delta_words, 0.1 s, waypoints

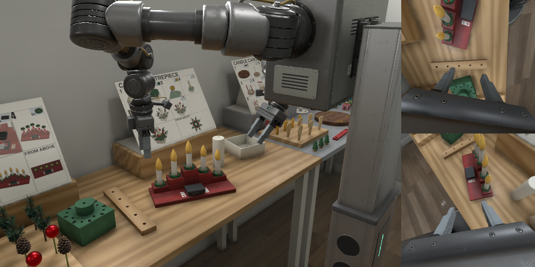R 186 446 1120, -58 79 -21, -33 1 94, 60. L -179 425 971, 0 100 0, 35 0 -94, 60. Base. Camera 1432, -1 36 93, 100 2 0

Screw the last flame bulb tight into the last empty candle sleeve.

R near 2 tipaway 0 L near 1 ccw 1 B500500500
